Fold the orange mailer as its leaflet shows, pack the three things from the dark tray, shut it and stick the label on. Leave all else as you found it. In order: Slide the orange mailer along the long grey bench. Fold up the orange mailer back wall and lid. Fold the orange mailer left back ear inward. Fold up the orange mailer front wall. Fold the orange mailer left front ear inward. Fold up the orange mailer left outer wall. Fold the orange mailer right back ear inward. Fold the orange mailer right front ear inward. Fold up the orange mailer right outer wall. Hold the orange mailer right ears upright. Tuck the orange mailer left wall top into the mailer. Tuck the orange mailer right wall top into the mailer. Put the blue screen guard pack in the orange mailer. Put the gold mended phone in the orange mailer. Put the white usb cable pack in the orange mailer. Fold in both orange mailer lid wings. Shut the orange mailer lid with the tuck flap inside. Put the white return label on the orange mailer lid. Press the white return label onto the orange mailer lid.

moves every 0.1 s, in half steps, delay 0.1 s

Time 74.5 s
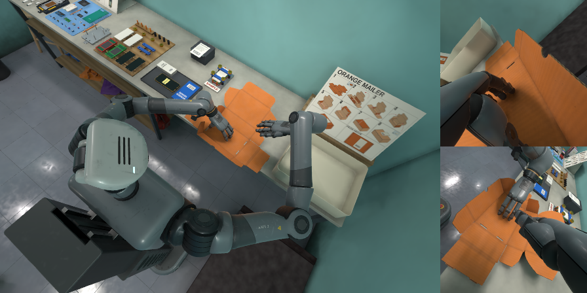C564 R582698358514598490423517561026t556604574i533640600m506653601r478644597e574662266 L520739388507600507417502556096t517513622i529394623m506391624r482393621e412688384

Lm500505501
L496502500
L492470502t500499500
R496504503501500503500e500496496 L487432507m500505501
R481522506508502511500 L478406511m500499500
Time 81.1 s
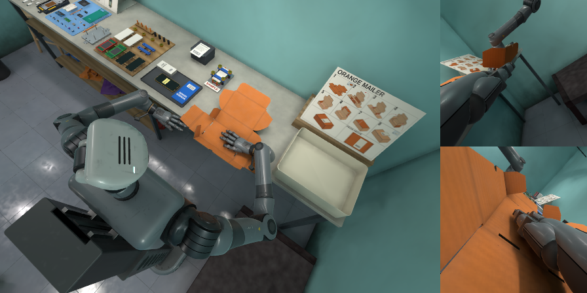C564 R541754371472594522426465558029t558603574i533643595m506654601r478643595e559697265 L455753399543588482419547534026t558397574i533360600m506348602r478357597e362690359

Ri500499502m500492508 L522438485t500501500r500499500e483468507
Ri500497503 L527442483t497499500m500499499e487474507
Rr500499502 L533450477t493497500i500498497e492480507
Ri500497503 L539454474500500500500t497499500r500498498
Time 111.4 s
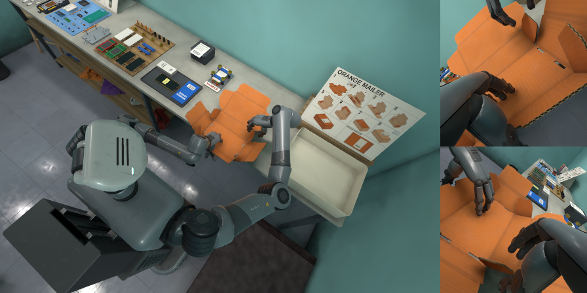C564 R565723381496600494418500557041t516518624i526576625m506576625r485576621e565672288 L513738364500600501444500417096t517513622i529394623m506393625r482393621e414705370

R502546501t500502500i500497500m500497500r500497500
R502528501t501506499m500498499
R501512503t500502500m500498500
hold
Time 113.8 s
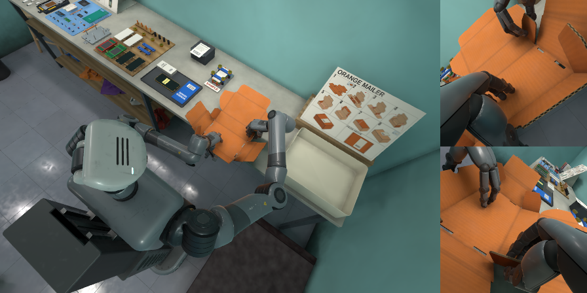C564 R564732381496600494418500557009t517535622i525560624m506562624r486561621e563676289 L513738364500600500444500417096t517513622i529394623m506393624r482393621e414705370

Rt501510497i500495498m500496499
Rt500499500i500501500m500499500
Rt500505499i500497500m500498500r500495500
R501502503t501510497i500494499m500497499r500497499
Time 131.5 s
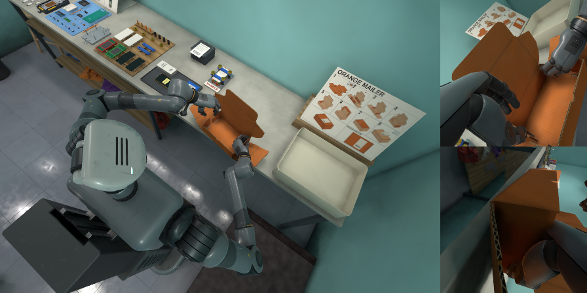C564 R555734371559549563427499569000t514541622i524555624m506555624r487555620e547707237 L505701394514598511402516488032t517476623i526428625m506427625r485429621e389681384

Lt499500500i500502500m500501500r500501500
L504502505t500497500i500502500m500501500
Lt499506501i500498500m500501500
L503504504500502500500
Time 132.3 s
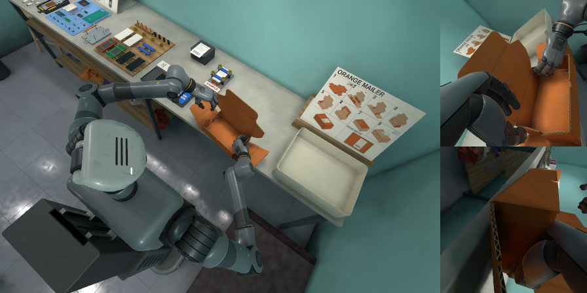C564 R555734371559549563427499569000t514541622i524555624m506555624r487555620e547707237 L503701401518598507403517516029t516476623i526431624m506430624r485430621e386675385

L501528544496560503500t501497500i500501500
L504528543496560503500t500499500i500500501
L511534547497554501500t500497500i500501500
L520542552497544501500t500501500
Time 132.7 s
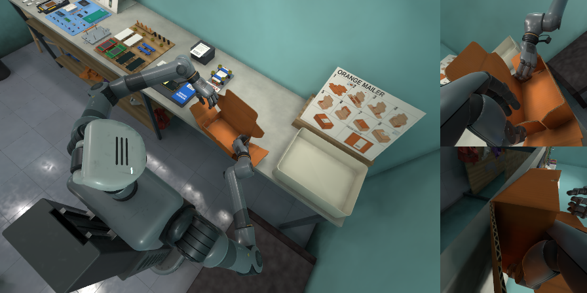C564 R555734371559549563427499569000t514541622i524555624m506555624r487555620e547707237 L502706410518598496419517556027t517474623i526431625m506431624r485431621e397676388

L528536549499526502500
L534520541
L533510536502500501500
L529506530
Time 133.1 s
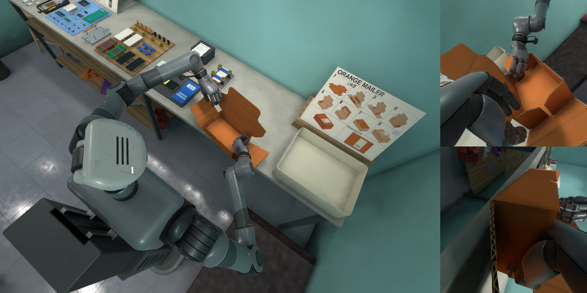C564 R555734371560550563427500569000t514541622i524555624m506555624r487555620e547707238 L507712419518598492429518568027t517475623i525432624m506431624r485431621e413675390

L507498517
L483488502
L462480491r500501500
L454478489
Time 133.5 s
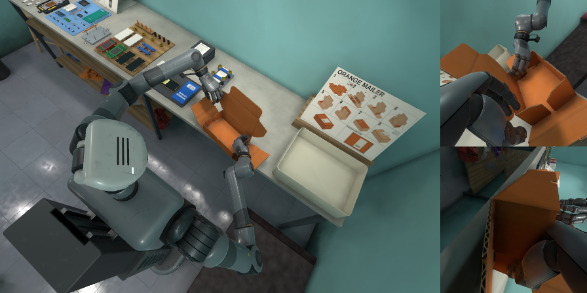C564 R555734371560549563428499569000t514541622i524555624m506555624r487555620e547707238 L505709420518598493429518568027t517475623i525432624m506431624r485431621e413674390

L437496507498498492500
L420518534497496480500
L410534549496496473500e424520481
L411542550495496472500
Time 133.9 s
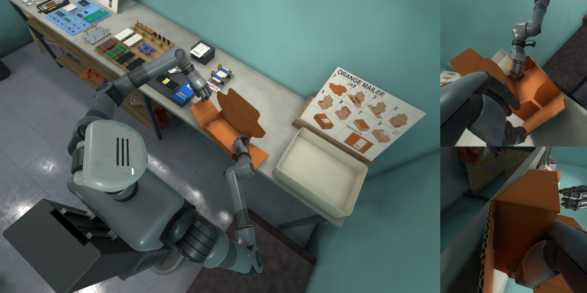C564 R555734371559549563427499569000t514541622i524555624m506555624r487555620e547707237 L491710423527596493429525566027t517475623i525432624m506431624r485431621e402677389

L445566534495496479500
L488588514493498487500t500502500i500498500m500498500r500498500
L522564494494500494500
R507534495 L542516477495500497500t500502500i500498500r500498500
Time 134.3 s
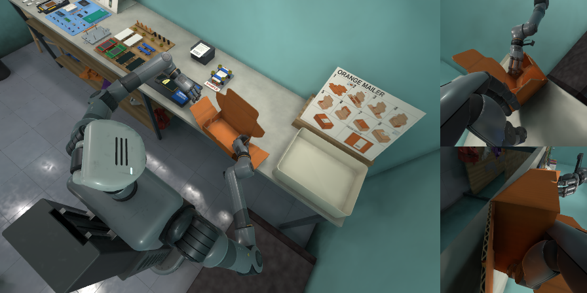C564 R555734371559549564427500569000t514541622i524555624m506555624r487555620e547707238 L482724428541591489433538563029t517476623i526431624m506431624r485431621e394683384

R507532495 L548486469496500495500t500503500i500497500m500496500r500497500
L547478469496500495500t500502500
R505532498 L540480472t500504500i500495500m500494500r500495500e502498501
L534484475t500502500i500498500r500498500e501496503
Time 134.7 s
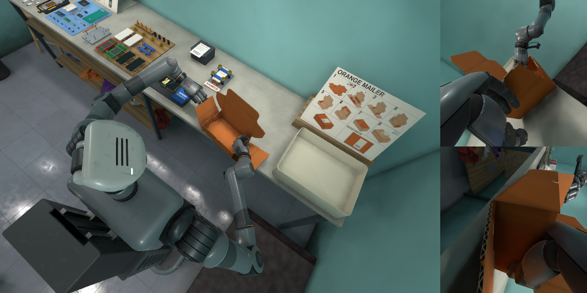C564 R555734371559550563427500569000t514541622i524555624m506555624r487555620e547707237 L491721422544589487434542562035t517479623i526428624m506427624r485427621e397686383

L530486478498500499500t500506500i500495500m500493500r500495500e502500501
L530488478t500502500i500499500m500496500r500498500e504502500
L528490481496500498500t500506500i501494500m500493500r499494500e504502500
L527492480497500496500t500502500i500498500m500496500r500498500
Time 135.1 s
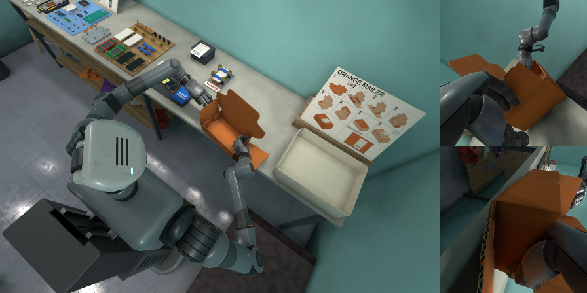C564 R555734371559550564427499568000t514541622i524555624m506555624r487555620e547706237 L498717416545588486435543562046t517483623i526423625m506420624r485422621e397686384

L528496479494500494500t500506500i501494500m500492500r499494500
L530502478490500493500t500502500i500498500m500496501r500498500
L535510473488500489500t500505500i500495500m500493500r500495500
L539520471485500485500t500502500i500498500m500497500r500499500
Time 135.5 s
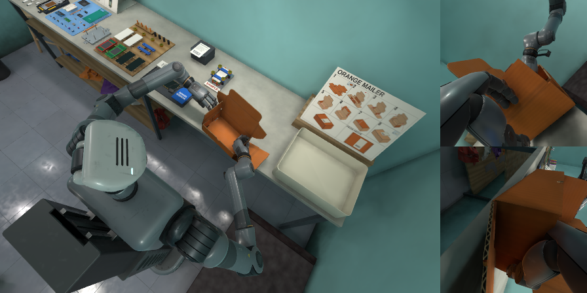C564 R555734371559549564427499568000t514540622i524555624m506555624r487555620e547706237 L504716410550584481437551559056t516488623i527418625m506414625r484418621e399689382

L540528469485500485500i500499500m500499500
L541536467488500489500t500498500i500499500m500500501r500502500
L541536467m500504500r500502500
R509532496 L535530473502500501500m500505500
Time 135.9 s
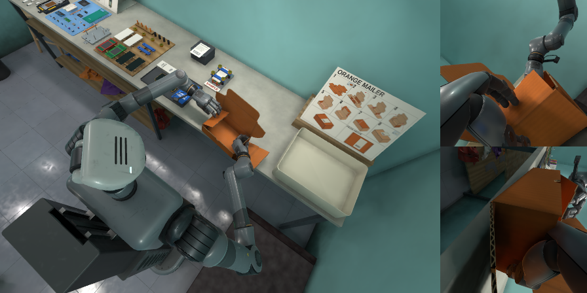C564 R554734372560549563427500569000t514541622i524555624m506555624r487555620e546707238 L511721403557578474442561554055t516488623i527421624m506413625r484418621e403695379

R510532494 L523518483504502505500i500498501m500505500
R510532494 Lt500498500i500500501m500500499
Lt501493500i500505500m500500499r500505500
hold
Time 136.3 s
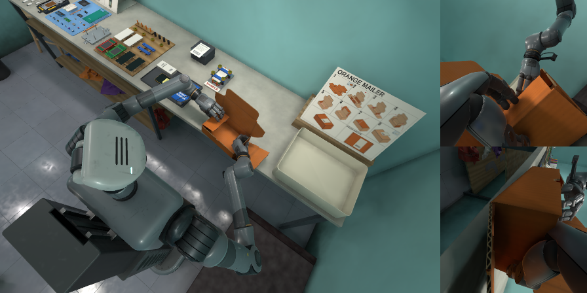C564 R554734371560549563428500569000t514541622i524555624m506555624r487555620e546707238 L513723401556579475442559556054t516488623i527419625m506416624r484419621e404696379

Lt501493500
L507506499507498504500
L510510499517496511500e486486508
L511512497521494516500e484480512
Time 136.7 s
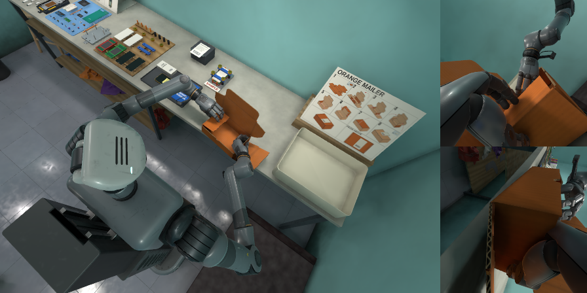C564 R555734371560549563428500569000t514541622i524555624m506555624r487555620e546707238 L513724401555581478440556557052t516486624i527420625m506416624r485423621e404695379

L514510496524494515500t501493500i500505500m500501501
L514510496524494515500r500501500
L514512496524494515500t501493499
L513514498524496515500m500501500
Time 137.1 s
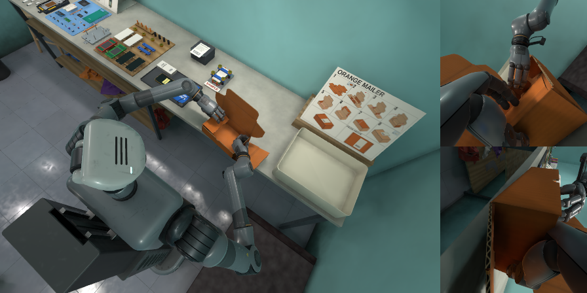C564 R555734371560549563428500569000t514541622i524555624m506555624r487555620e546708238 L514726401544590497431536563048t516485624i526424625m506417625r485424621e401690382

L513514498525496513500i500501500r500501500
L513514500527496510500
L512516502527496508500
L511516506526498507500
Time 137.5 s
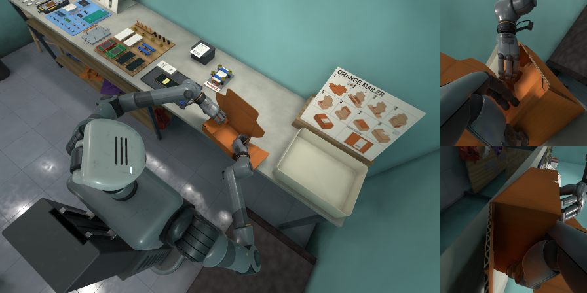C564 R555734371561549562428500570000t514541622i524555624m506555624r487555620e546708238 L515728401538592513428521566046t517483623i526424625m506418625r485424621e400688383

R509532496 L511518506526498507500t500494500i500504500m500503500r500502500
L508518507524498506500t500494500
L505518507520498504500t500494500i500505500r500502500
L504518509520498502500t500492499i500505499m500503499r500503500
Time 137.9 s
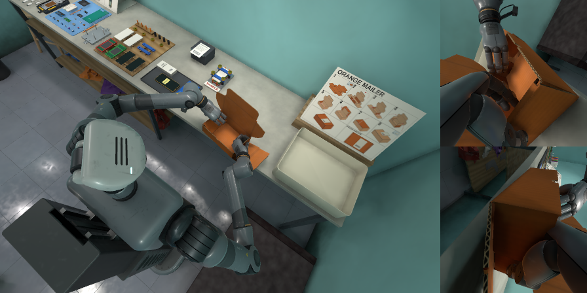C564 R555734371561549562429500570000t514541622i524555624m506555624r487555620e545708238 L516730403534589529426506567041t517480623i526426625m506420625r485426621e400687383

L501518510518500501500t501491498i500505499m500503499r500503500
L500516509514500499500t501491498i500506499m500504499r500503500
L501514507511500497500t501492499i500506500m500503500
L501514507508500498500t500493499i500506499m500503500
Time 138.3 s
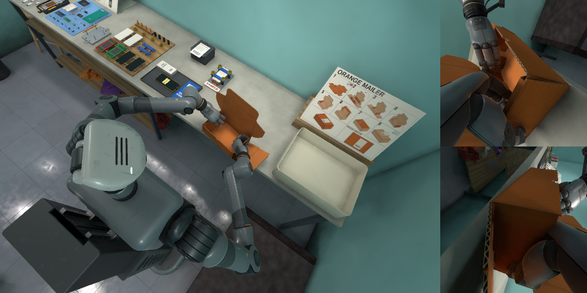C564 R555734371561549562429500570000t514541622i524555624m506555624r487555620e545708238 L515732404534585540426499567031t517474622i526430624m506424624r485430621e398688382

L502514508506500497500t500491499i500506499m500503500r500502500
L502512508505500496500t501491498i500506499m500504500r500503500
L502508508502500496500t501490498i500506499m500504500r500503500
L503508506500500496500t501490498i500506499m500504500r500503500
